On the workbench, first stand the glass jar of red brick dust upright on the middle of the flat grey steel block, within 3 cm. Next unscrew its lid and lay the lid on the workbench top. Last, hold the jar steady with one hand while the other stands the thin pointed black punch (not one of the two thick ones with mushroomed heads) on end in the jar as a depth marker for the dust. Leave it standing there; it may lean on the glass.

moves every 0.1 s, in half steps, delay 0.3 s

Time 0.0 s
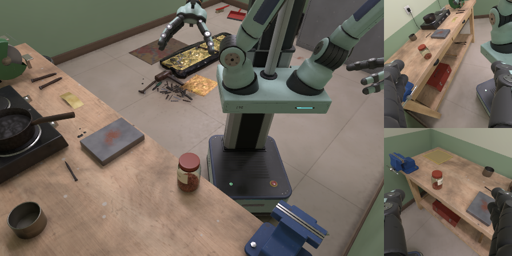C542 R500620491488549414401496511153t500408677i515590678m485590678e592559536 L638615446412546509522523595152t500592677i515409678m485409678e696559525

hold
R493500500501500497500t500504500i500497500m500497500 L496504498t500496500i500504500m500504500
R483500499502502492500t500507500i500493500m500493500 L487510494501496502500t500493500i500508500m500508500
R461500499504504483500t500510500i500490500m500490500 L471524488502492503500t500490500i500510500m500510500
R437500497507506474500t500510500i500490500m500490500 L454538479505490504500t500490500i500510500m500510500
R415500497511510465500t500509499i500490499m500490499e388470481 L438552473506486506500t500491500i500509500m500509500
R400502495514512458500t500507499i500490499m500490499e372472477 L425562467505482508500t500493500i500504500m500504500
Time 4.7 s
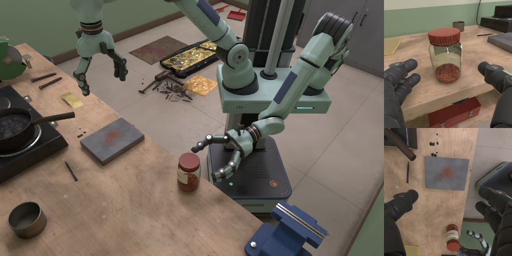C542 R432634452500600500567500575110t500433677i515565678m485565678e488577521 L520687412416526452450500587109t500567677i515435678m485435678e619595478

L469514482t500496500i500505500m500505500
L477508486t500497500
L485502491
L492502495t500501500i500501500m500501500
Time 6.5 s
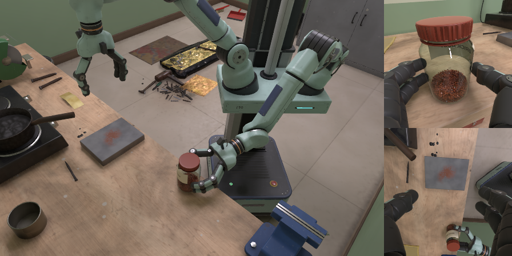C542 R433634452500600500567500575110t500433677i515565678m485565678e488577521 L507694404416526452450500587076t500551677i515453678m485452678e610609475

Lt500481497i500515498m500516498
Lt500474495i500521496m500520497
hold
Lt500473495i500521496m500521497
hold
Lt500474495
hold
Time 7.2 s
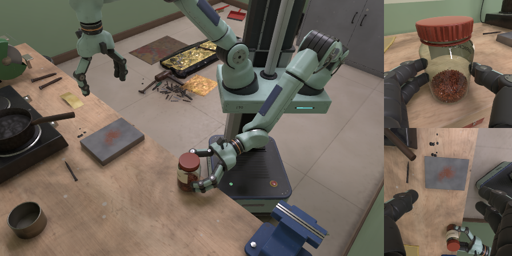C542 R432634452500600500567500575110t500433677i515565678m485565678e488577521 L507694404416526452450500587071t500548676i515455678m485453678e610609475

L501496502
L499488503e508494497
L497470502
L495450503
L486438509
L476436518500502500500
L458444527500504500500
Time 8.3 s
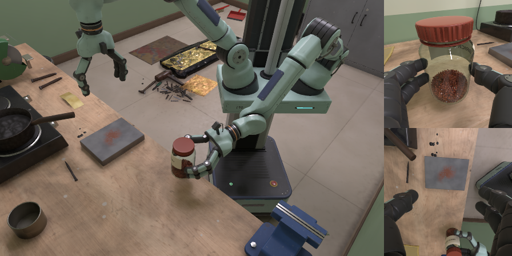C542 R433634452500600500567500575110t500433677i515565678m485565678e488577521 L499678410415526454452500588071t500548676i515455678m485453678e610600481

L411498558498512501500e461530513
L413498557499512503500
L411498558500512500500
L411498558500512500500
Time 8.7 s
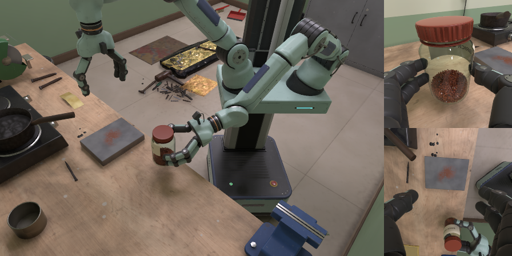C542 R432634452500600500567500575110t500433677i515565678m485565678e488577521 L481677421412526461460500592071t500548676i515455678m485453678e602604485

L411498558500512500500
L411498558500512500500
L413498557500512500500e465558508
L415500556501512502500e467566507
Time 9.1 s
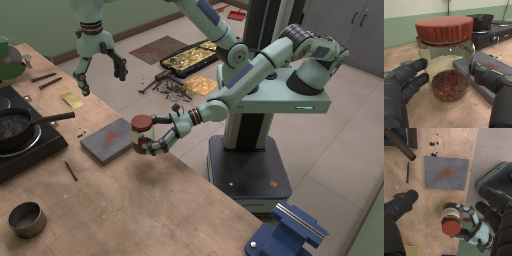C542 R432634452500600500567500575110t500433677i515565678m485565678e488577521 L464677432409526468467500594071t500548676i515455678m485453678e595610488

L418504554501510502500e468576506
L428508548498508501500
L445514537498506501500
L463516524
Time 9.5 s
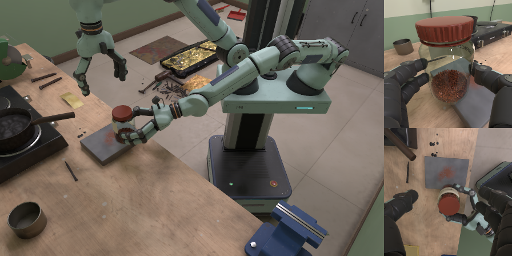C542 R432634452500600500567500575110t500433677i515565678m485565678e488577521 L443678445406526476475500597071t500548676i515455678m485453678e586626491

L479514511
L492508505
hold
hold
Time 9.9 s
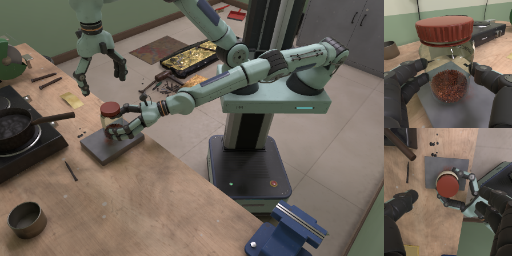C542 R432634452500600500567500575110t500433677i515565678m485565678e488577521 L435681451406526479478501598071t500548676i515455678m485453678e582636493

hold
hold
hold
L501496502
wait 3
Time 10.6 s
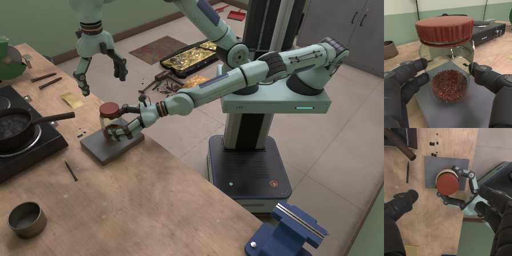C542 R432634452500600500567500575110t500433677i515565678m485565678e488577521 L434681451406526479478500598071t500548676i515455678m485453678e581639493

R502510499500496500500t500502500i500498500m500498500 L500502500
R502526499500492500500t500505500i500495500m500495500 L500504500
R501550497500486500500t500507500e488508510 L500510500
R500570496500480500500t500499500i500499500m500499500 L500512500
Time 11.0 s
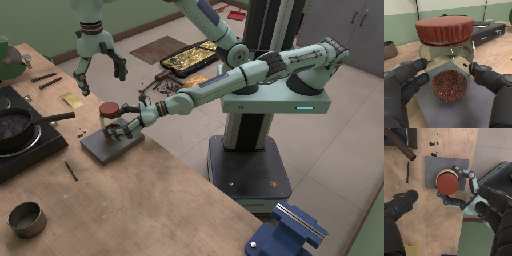C542 R432634452500600500566500575110t500433677i515565678m485565678e488577521 L434681451406526479478500598071t500548676i515455678m485453678e581639493

R500586496500476500500t500501500i500499500m500499500 L500516500
R501586494500478500500t500506500i500493500m500493500 L502516499
R501574494500484500500t500500499i500499500m500499500 L502512499
R499556498498492501500t500499500 L501508502
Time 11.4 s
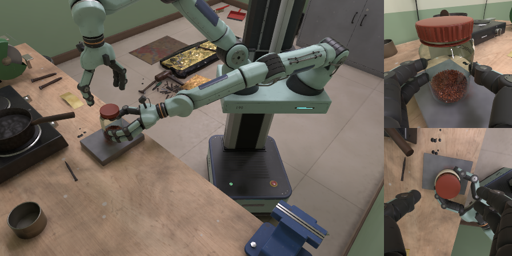C542 R432646452500600500557500582102t500437677i515561678m485561678e486578522 L434684452406526479478500598071t500548676i515455678m485453678e580640493

R500536500498496501500
R503518501
R502508499
hold
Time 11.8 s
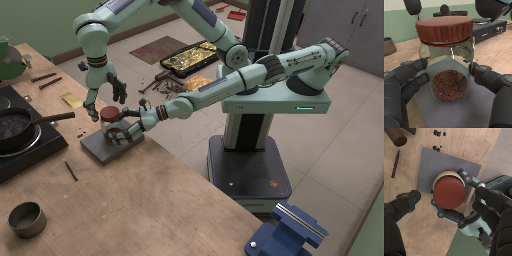C542 R432660451500600500549500587099t500438676i515560678m485559678e483581523 L434686451406526479478500598071t500548676i515455678m485453678e580642494

hold
R501498502
hold
Rt500504500i500496500m500496500
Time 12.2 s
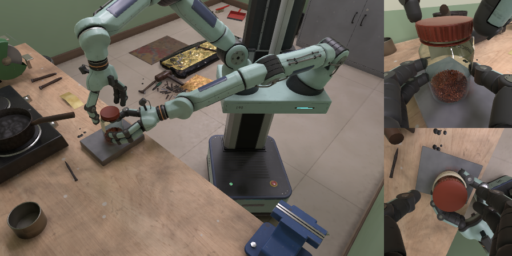C542 R432662451500600500549500587100t500438677i515560678m485560678e482581523 L434686452406526479478500598071t500548676i515455678m485453678e580642494

R500500500t500506500i500495500m500495500
R501504502t500505500i500495500m500495500
R504508502i500496500m500496500
R505510504
R504510502t500502500
R502508503t500499500i500499500m500499500
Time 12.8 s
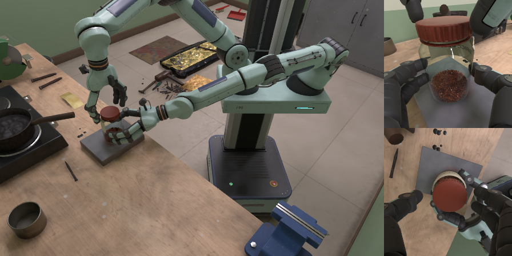C542 R432662451500600500548500587091t500442677i515556678m485556678e482581523 L434686452406526479478500598071t500548676i515455678m485453678e580642494

R502506503t500505500i500495500m500495500
Rt500501500i500499500m500499500e494502506
Rt500501500i500501500m500501500
hold
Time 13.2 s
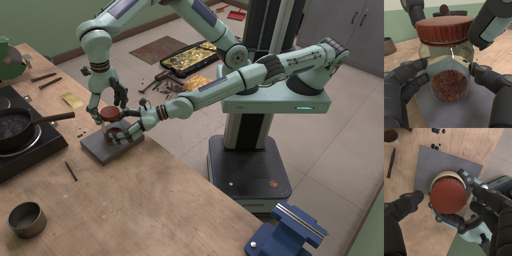C542 R433664452500600500549500587088t500444677i515554678m485554678e483581524 L434686452406526479478500598071t500548676i515455678m485453678e580642494

hold
Rt500503500i500496500m500496500
Rt500505500i500495500m500495500
Ri500495500m500495500
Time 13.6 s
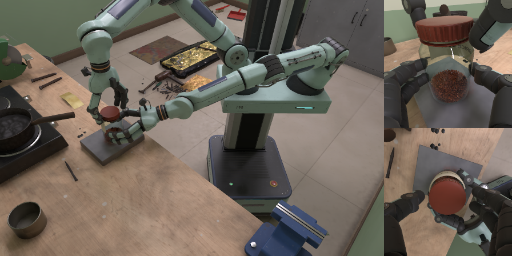C542 R433665452500600500549500587086t500445677i515553678m485553678e482581525 L434686452406526479478500598071t500548676i515455678m485453678e580642494

Rt500505500i500495500m500495500
Rt500505500i500495500m500495500
Rt500505500i500495500m500495500
Rt500505500i500495500m500495500
Rt500505500i500495500m500495500
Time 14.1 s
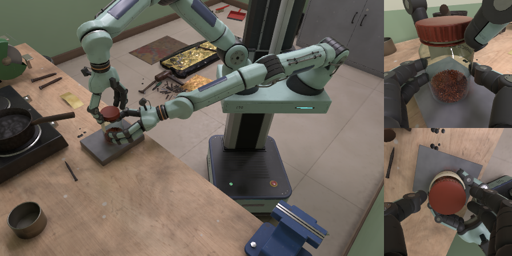C542 R433665452500600500549500587074t500451677i515547678m485547678e482581525 L434686452406526479478500598071t500548676i515455678m485453678e580642494

Rt500500499i500495500m500495500
Rt500499500i500495500m500495500
Ri500495500m500495500
Ri500495500m500499500
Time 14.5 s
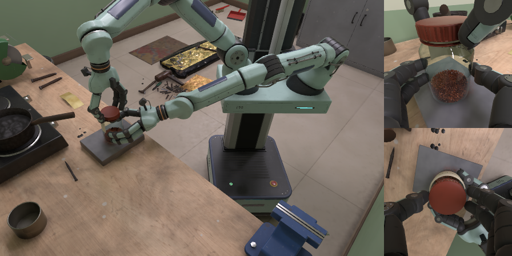C542 R433665452500600500549500587065t500455677i515542678m485542678e482581525 L434686452406526479478500598071t500548676i515455678m485453678e580642494

Rt500510499i500494499m500494499
Rt500520496i500488497m500488497
Rt500527493i500482495m500481495
hold
Rt500526493i500480495m500480495
hold
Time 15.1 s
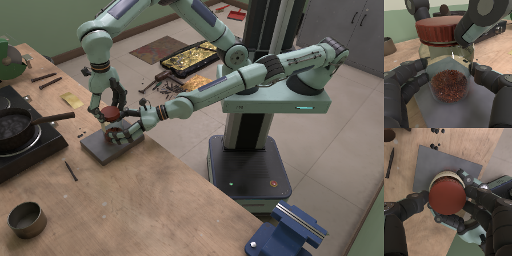C542 R433665452500600500549500587058t500457676i515537678m485537678e482581525 L434686452406526479478500598071t500548676i515455678m485453678e580642494

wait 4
R503496501
hold
hold
hold
R500498500500482500500
R500498500500462500500
R500498500500440500500
R501498502500422500500
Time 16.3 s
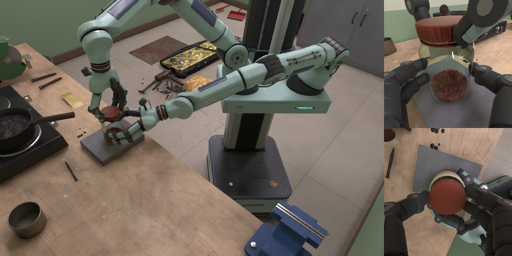C542 R433665452500600500549500587058t500457676i515537678m485537678e482581525 L434686452406526479478500598071t500548676i515455678m485453678e580642494

R501498502500410500500e491508508
R502498499500408500500
R502498499500410500500
R502498499500410500500
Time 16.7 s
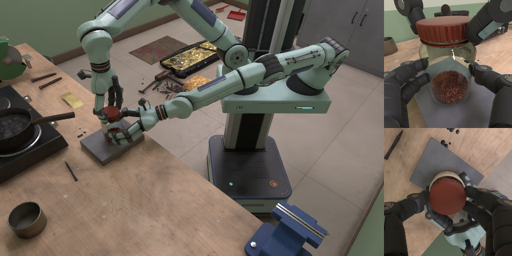C542 R433665452500600500514500599058t500457676i515537678m485537678e482581525 L433686451406526477476500597070t500549676i515457677m485455678e579642495

R502498499500410500500e490508506
R500498500499412498500
R500498500499412498500 L501500502
R500498500500412500500
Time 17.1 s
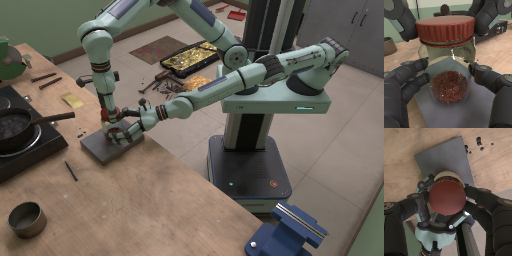C542 R433665452499600500452500588058t500457676i515537678m485537678e480582526 L434686451406526478477500597070t500548676i515456677m485455678e580642494

R500500500500412500500
R500500500500412500500e490508506
R500500500500412500500
R500500500500414500500
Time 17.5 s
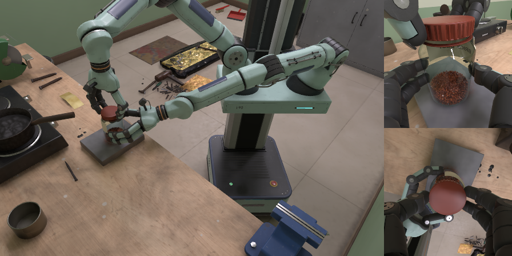C542 R433664452500600500406500535058t500457676i515537678m485537678e479584527 L434686451406526479478500598070t500548676i515456677m485455678e580642494

R501500502502414499500e490510504
R500500500502412499500
R500500500500412500500
R500500500500412500500
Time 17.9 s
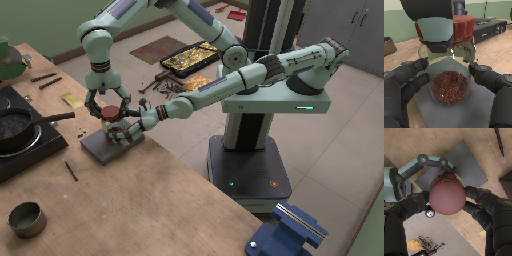C542 R433664452500600500402499481058t500457676i515537678m485537678e477584528 L434686451406526479478500598070t500548676i515456677m485455678e580642494

R501500502502412499500e490510504
R500500500502414499500
R500500500502414499500
R501502502502412499500
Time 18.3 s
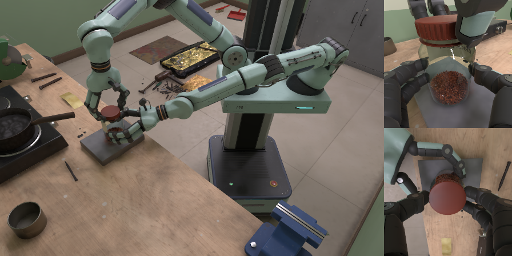C542 R433664452499600500432499427058t500457676i515537678m485537678e476586529 L434686451406526479478500598070t500548676i515456677m485455678e580642494

R501502502500412500500e490510504
R498502501500412500500
R498502501502412499500
R498502501503414501500e492510498
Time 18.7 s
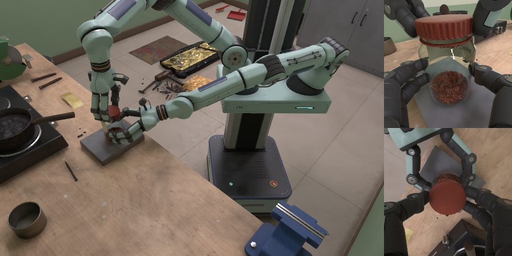C542 R433664452500600500487500401058t500457676i515537678m485537678e475587530 L434686452406526479478500598070t500548676i515456677m485455678e580642494

R498502501503414501500
R498502501500412500500
R498502501501412502500
R498502501501412502500e493508500
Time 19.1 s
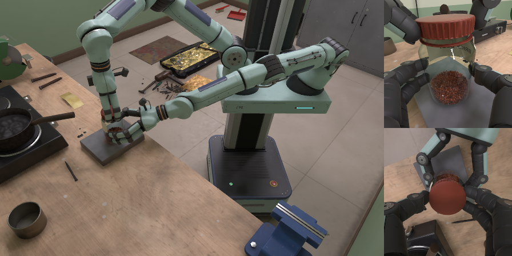C542 R434664452500600499548499412058t500457676i515537678m485537678e473589531 L434686452406526479478500598070t500548676i515456677m485455678e580642494

R498502501501412502500
R498502501501416502500
R498502501501430502500
R497502499501450502500e494508499
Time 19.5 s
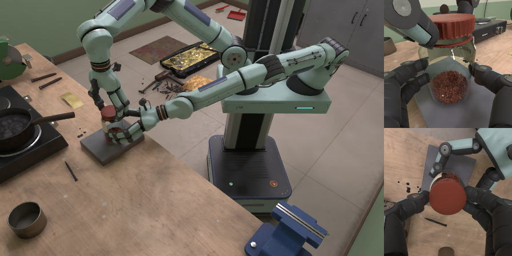C542 R434664452501600499593499464058t500457676i515537678m485537678e472590532 L434686451406526479478500597070t500548676i515456677m485455678e580642494

R497500499501472502500
R497498499
R500492500
R500488500
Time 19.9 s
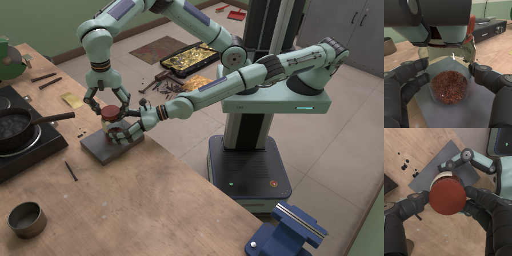C542 R434664452500600500600500509058t500458676i515537678m485537678e472591532 L434686451406526479478500598070t500548676i515456677m485455678e580642494

R500488500
R500492500
hold
R500498500
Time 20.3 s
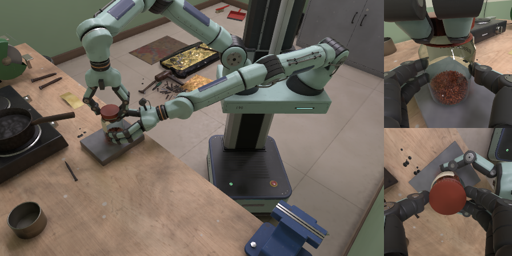C542 R433663452500600500599500511058t500457676i515537678m485537678e472590532 L434686451406526479478500598070t500548676i515456677m485455678e580642494

R500498500
hold
hold
R500494500
R502488496500502500500
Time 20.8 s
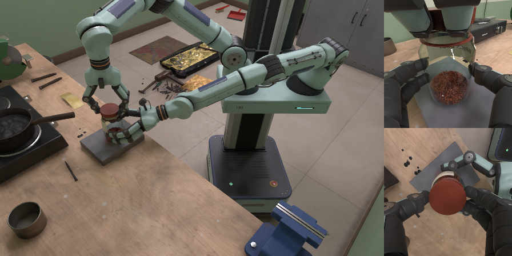C542 R433662452500600500599500510058t500457676i515537678m485537678e472590531 L434686451406526479478500598070t500548676i515456677m485455678e580642494

R506482484500510500500
R512480466500518500500
R521484444500530500500
R528490425500540500500 L500498500
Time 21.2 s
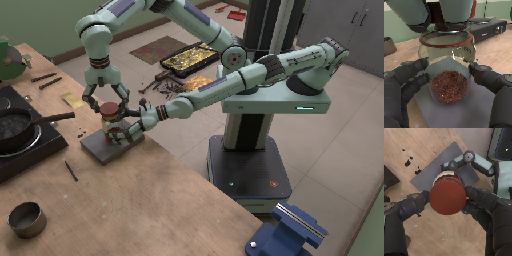C542 R434660451500600500600500509058t500457676i515537678m485537678e473590531 L434686451406526479478500598070t500548676i515456677m485455678e580642494

R532498411500550500500e499530423
R533506406500556500500e500538417
R531522407500560500500
R529536411500562500500
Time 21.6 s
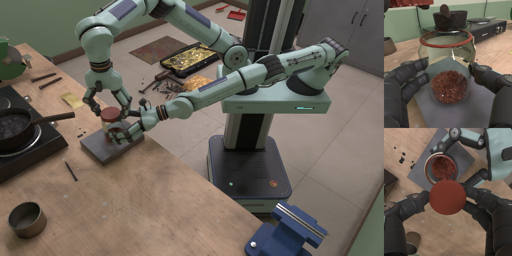C542 R438657439500600500599500485058t500457676i515537678m485537678e474591522 L434686451406526479478500598070t500548676i515456677m485455678e580642494

R524552418499564503500
R520566426499566503500
R515578441498566501500e496556453
R511586453498564501500e490558466
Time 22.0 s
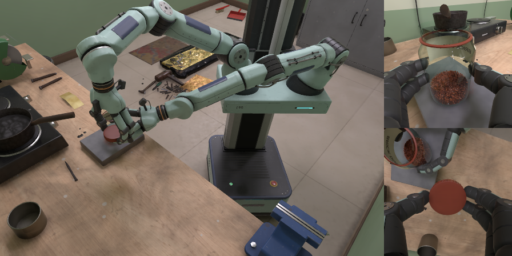C542 R444663420501600501583500445058t500457676i515537678m485537678e475600504 L434686451406526479478500598070t500548676i515456677m485455678e580642494

R507588467498558501500e485554481
R507586477498550501500
R506576487498538501500
R503562493498526501500
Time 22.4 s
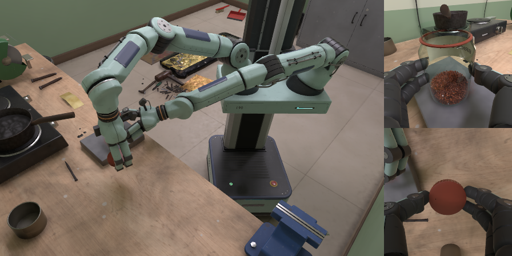C542 R447679408500600501550500413058t500457676i515537678m485537678e475611493 L434686451406526479478500598070t500548676i515456677m485455678e580642494

R501546497498514501500
R502536499500506500500
R502526499
R500522500
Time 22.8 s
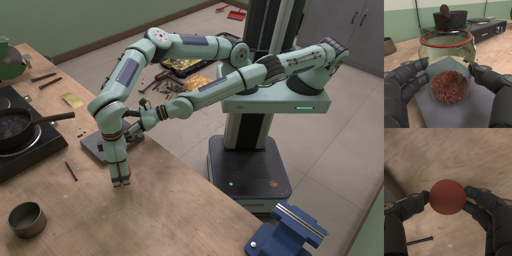C542 R447694406500600500526500404058t500457676i515537678m485537678e472619490 L434686451406526479478500598070t500548676i515456677m485455678e580642494

R500516500
R501508502t500519496i500485497m500485497
R501504502t500507499i500495499m500495499
Rt500499500i500501500m500501500
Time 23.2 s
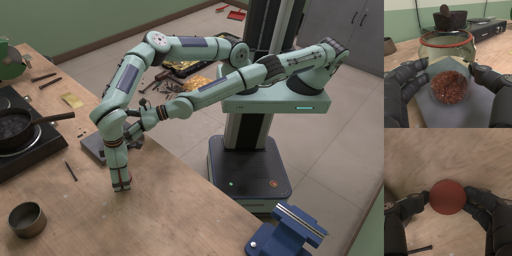C542 R447700405500600501525501403058t500457676i515537678m485537678e472622490 L434686451406526479478500598070t500548676i515456677m485455678e580642494

R500504500500500500500
Ri500501500m500501500
Rt500501499i500502500m500502500
Rt500498500i500504501m500504501
